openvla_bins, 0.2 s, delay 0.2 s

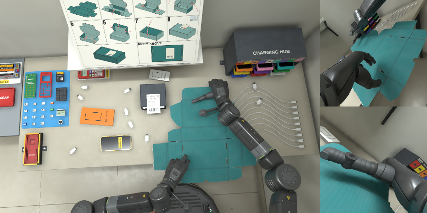R 245 -95 1173, -5 -16 99, -12 -98 -16, 18, tips 122 1 32, 20 33 103, 6 36 100, -10 33 97, -21 33 88. L 93 269 1072, 14 7 99, -50 87 1, 56, tips 15 -12 124, 24 -82 126, 6 -83 125, -10 -40 66, -22 -39 59. Base. Camera 1984, 0 -22 -98

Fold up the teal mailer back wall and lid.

128 128 128 128 128 128 47 128 128 128 128 128 128 128 128 128 128 128 128 128 128 128 107 116 143 113 114 95 150 128 128 128 128 128 128 128 128 128 128 128 128 129 128 129 128 128 128
